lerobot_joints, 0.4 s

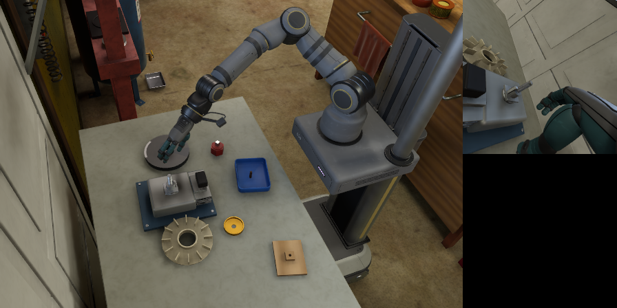R joints 65 59 72 99 -59 17 -16, 607 -30 122, 33 -1 -94, 77 57 26, 57, tips 13 5 105, 18 74 105, 3 74 105. Torso joints 578. Base. Camera 747 733 1011, -26 -60 -76, -94 34 4
{"j1.pos": 64.9, "j2.pos": 59.4, "j3.pos": 72.2, "j4.pos": 99.3, "j5.pos": -58.7, "j6.pos": 16.6, "j7.pos": -16.4, "grip.pos": 71, "thumb_x.pos": 12.8, "thumb_y.pos": 4.8, "thumb_z.pos": 104.7, "index_x.pos": 17.7, "index_y.pos": 74.4, "index_z.pos": 105.5, "middle_x.pos": 3.4, "middle_y.pos": 74.1, "middle_z.pos": 105.3, "t1.pos": 578.2, "forward.pos": 0.0, "left.pos": 0.0, "turn_left.pos": 0.0}

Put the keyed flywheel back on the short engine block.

{"j1.pos": 51.8, "j2.pos": 41.8, "j3.pos": 49.0, "j4.pos": 100.7, "j5.pos": -55.5, "j6.pos": 6.3, "j7.pos": 11.1, "grip.pos": 71, "thumb_x.pos": 12.8, "thumb_y.pos": 4.8, "thumb_z.pos": 104.6, "index_x.pos": 18.0, "index_y.pos": 74.1, "index_z.pos": 105.5, "middle_x.pos": 3.4, "middle_y.pos": 73.9, "middle_z.pos": 105.3, "t1.pos": 578.2, "forward.pos": 0.0, "left.pos": -0.2, "turn_left.pos": 0.0}
